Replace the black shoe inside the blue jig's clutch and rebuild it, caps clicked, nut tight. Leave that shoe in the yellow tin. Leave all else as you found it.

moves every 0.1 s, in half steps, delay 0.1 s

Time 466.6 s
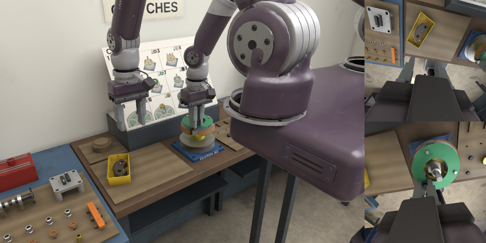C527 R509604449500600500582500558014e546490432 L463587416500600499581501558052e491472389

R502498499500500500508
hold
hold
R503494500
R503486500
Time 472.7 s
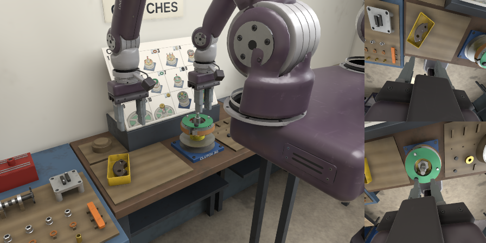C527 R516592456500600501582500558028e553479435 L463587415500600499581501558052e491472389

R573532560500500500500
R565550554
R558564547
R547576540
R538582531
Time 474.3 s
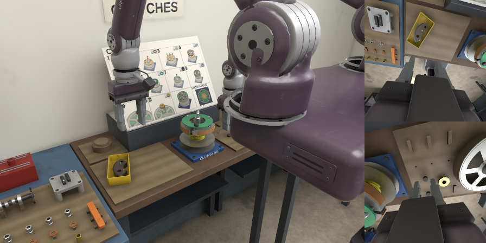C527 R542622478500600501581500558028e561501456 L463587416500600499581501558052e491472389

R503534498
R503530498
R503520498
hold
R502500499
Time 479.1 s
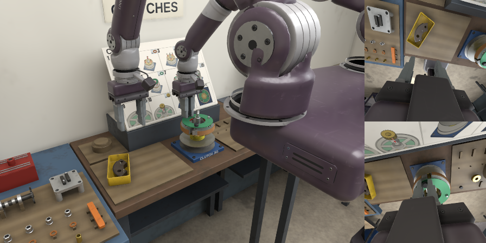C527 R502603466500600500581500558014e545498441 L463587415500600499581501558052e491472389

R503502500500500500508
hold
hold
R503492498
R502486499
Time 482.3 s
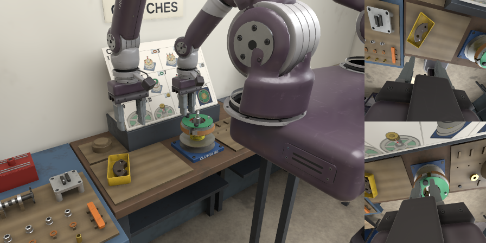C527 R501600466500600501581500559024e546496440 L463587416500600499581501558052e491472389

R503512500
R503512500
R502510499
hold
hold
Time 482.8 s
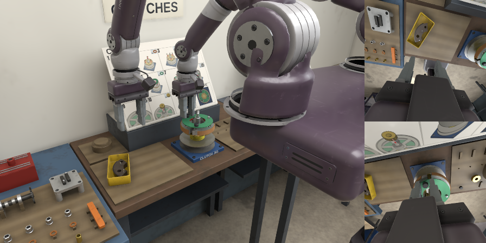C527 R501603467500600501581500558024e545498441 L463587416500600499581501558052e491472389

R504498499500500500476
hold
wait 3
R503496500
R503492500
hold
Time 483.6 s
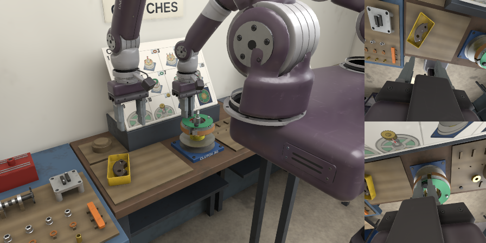C527 R501603466500600500581500559014e545498441 L463587416500600499581501558052e491472389

hold
hold
R503494500500500500514
R503496500
hold
hold
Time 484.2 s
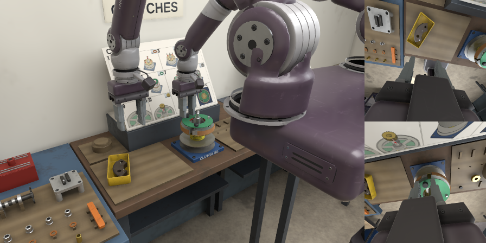C527 R501602467500600500581500559028e545498441 L463587416500600499581501558052e491472389

R502490499
R503476498
R509458498
R520450500
R537456500
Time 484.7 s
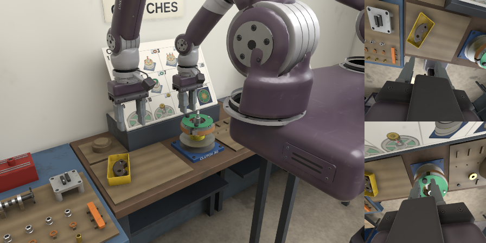C527 R502596467500600500581500559028e546494440 L463587416500600499581501558052e491472389

R559470498
R579488499
R594504499
R602520499
R599534499
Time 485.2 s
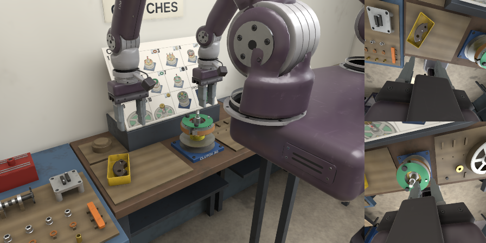C527 R524594466499600500581500559028e557480442 L463587416500600499581501558052e491472389

R590550497
R580562497
R570572497
R562578499
R552572499
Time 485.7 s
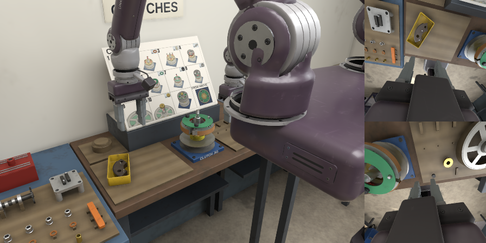C527 R544611466500600500581500559028e561489449 L463587416500600499581501558052e491472389

R542558499
R528538497
R518522497
R509508498
hold
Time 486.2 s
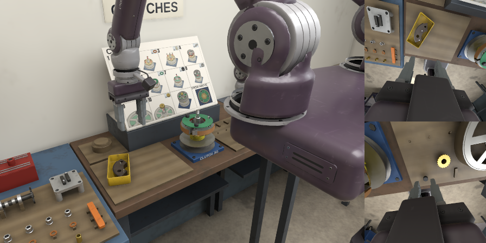C527 R550621466500600500581500558028e562496452 L463587416500600499581501558052e491472389

hold
R502508499500502500500
R504518499
R506528498
R505534496
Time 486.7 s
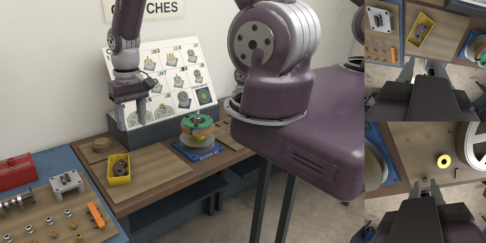C527 R551625466500600500582500558028e562500453 L463587416500600499581501558052e491472389

R505530496
R502518499
R502508499
hold
hold
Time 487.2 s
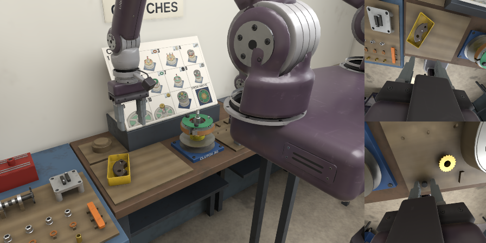C527 R551630465500600500582500558028e561505454 L463587416500600499581501558052e491472389

R502498499500500500472
hold
hold
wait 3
R502488499
R502474499
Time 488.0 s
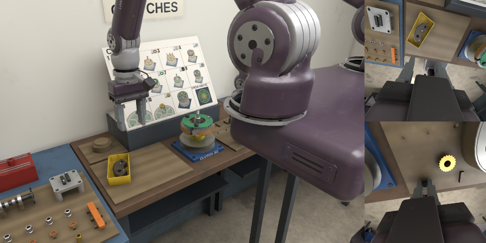C527 R551630465500600500582500558014e561505454 L463587416500600499581501558052e491472389

R494458499
R483444498
R466432498
R452424496
R445420496
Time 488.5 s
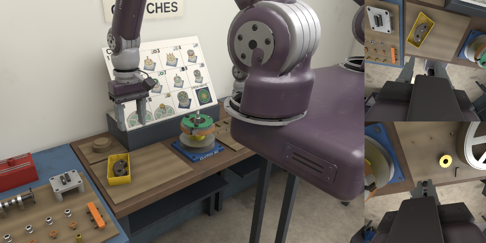C527 R547618465500600501582500558014e561494451 L463587416500600499581501558052e491472389

R440420497
R435428496
R429438496
R435456496
R443474498
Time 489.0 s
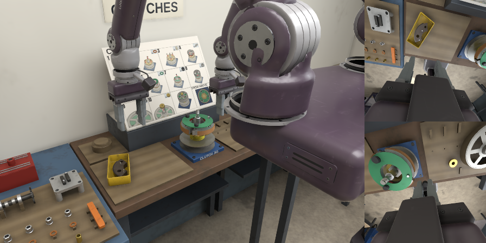C527 R531598464500600500582499558014e558481442 L463587416500600499581501558052e491472389

R458498497
R473514498
R489522498
R500520500
R503510500
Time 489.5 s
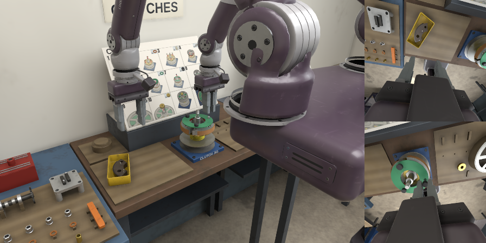C527 R520599464501600500582500558014e554486441 L463587416500600499581501558052e491472389

hold
hold
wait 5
R505500496
R505500494
R505506496
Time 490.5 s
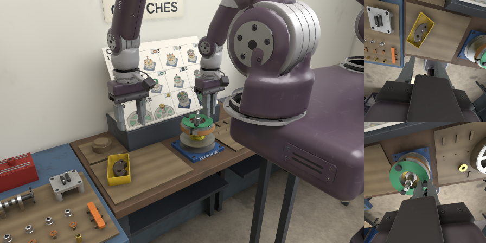C527 R521600464500600500582500558014e554486441 L463587416500600499581501558052e491472389

R503510498
R502514499
R502512499
R503506500
hold
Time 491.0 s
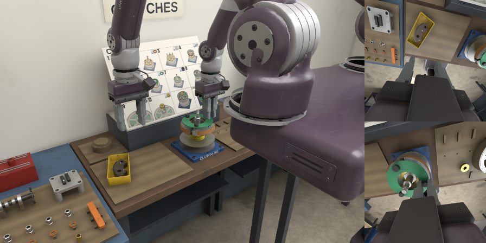C527 R521603463500600500582500558014e553488441 L463587416500600499581501558052e491472389

hold
hold
R502502499500500500510
R502502499500500500508
hold
hold
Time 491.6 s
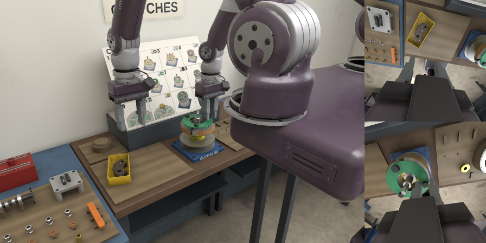C527 R521603463500600500582500558022e553488442 L463587416500600499581501558052e491472389

R503492500
R501486502
R501484502
R501484502
R500486500
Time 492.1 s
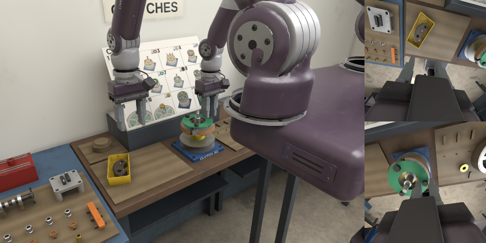C527 R521601464500600500582500558022e553487441 L463587416500600499581501558052e491472389

R500492500
hold
hold
R503498500501500502478
hold
R502498499500500500500
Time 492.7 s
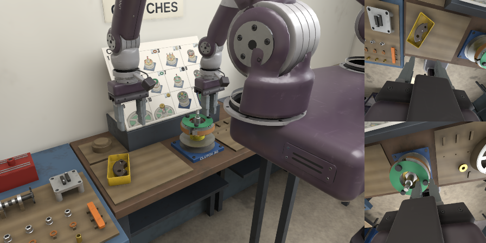C527 R520600464500600500582500558022e554486441 L463587416500600499581501558052e491472389

hold
R502502499
R504508499
R504514499
R502516499
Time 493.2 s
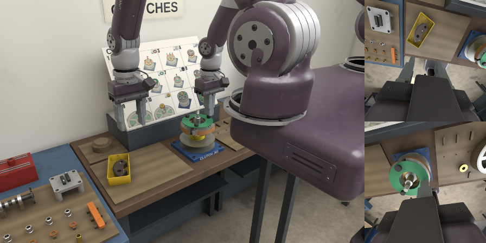C527 R521601464500600500582500558000e553487441 L463587416500600499581501558052e491472389

R502520499
R502526499
R502528499
hold
R503522500
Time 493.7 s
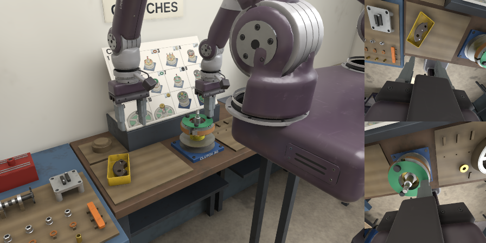C527 R521601464500600501582500558000e553488442 L464587415499600500581501558052e491472389

R503510500
R502502499
R500492500
R500488500501500502524
hold
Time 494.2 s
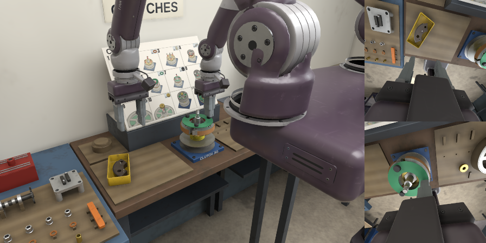C527 R520601464500600500582500558000e553487441 L463587416500600499581501558052e491472389

L503496498
hold
R503502500
R503508500
R502512499
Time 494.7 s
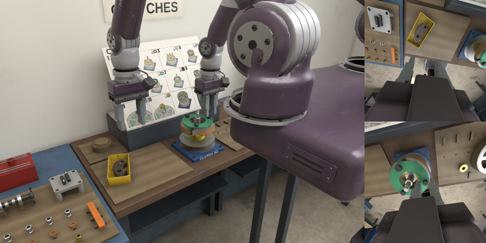C527 R520601464500600501582500558024e553487441 L463587416500600499581501558052e491472389

R502512499
R502508499
hold
hold
R504498499500500500476
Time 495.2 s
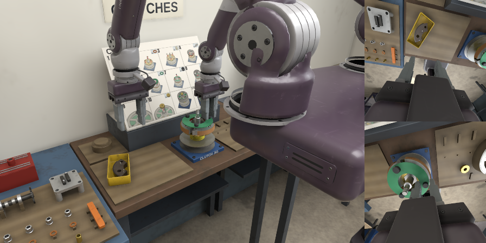C527 R520603464500600501582500558024e553488442 L463587416500600499581501558052e491472389

hold
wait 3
R502496499
R502492499
hold
hold
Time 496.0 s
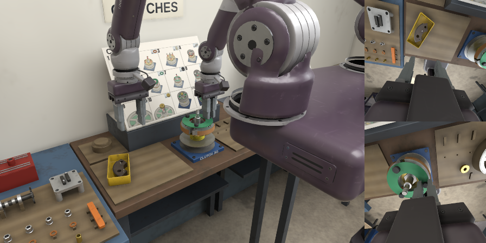C527 R520603464500600501582500558014e553488442 L463587416500600499581501558052e491472389

hold
R502496499500500500514
R503498500
R503500500
R502500499
R502488499
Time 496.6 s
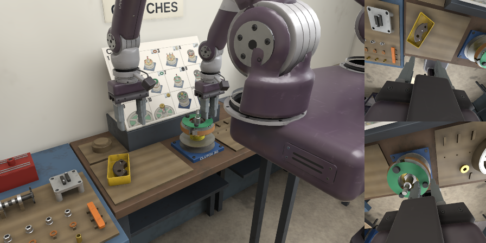C527 R520603464500600501582500558028e553488442 L463587416500600499581501558052e491472389

R502472499
R504456499
R504448499
R508456504
R516472511500500500516
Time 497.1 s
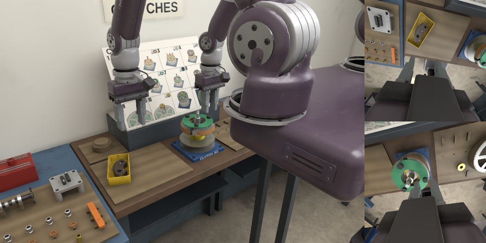C527 R521594464500600501582500558028e556480440 L463587416500600499581501558052e491472389

R531496524
R549514538
R566526551
R576530558
R581534562500500500500
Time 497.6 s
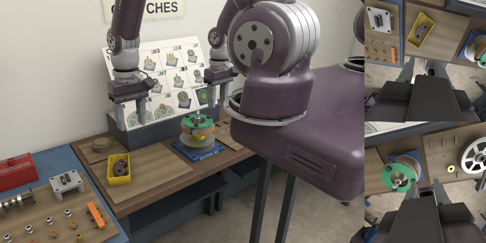C527 R530595472500600500582500558044e561481446 L463587416500600499581501558052e491472389

R582534563
R581534565
R580536563
R580536563
R577534563
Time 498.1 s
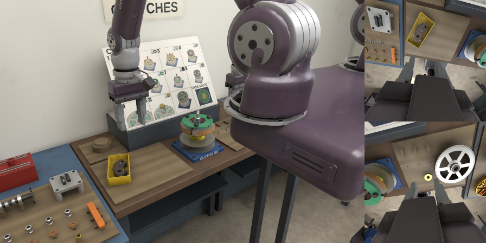C527 R554605490499600500582501558044e574489462 L463587416500600499581501558052e491472389

R568528554
R555522544
R540516530
R524510519
R512504509
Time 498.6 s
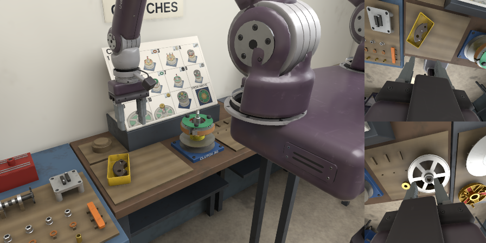C527 R568612502500600500582500558044e582495469 L463587416500600499581501558052e491472389

R503500500500500500500
hold
hold
R502504499
R502512499
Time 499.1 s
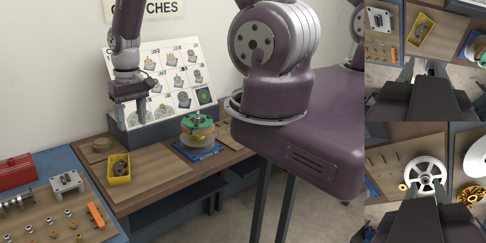C527 R569613503500600500582500558044e583496469 L463587416500600499581501558052e491472389

R503524500
R503530500
R502526499
R502516499
R500506497
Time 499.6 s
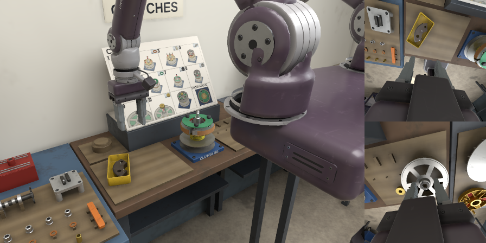C527 R570619503500600500582500558044e583501471 L463587416500600499581501558052e491472389

hold
hold
R502498499500500500460
R502498499500500500460
R502498499500500500471
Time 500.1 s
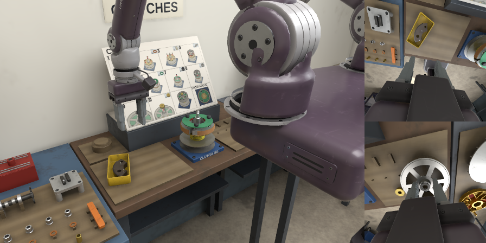C527 R570620503500600500582500558029e582502471 L463587416500600499581501558052e491472389

hold
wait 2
R502486499
R499472498
R494454495
R486438488
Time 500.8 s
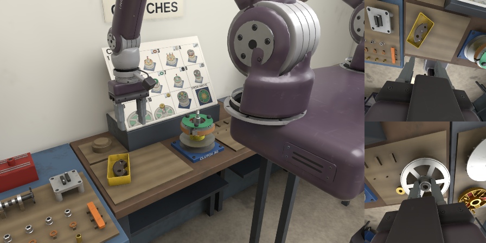C527 R569617503500600500582500558030e583500471 L463587416500600499581501558052e491472389

R473430478
R458430467
R442432456
R433432450
R430432447
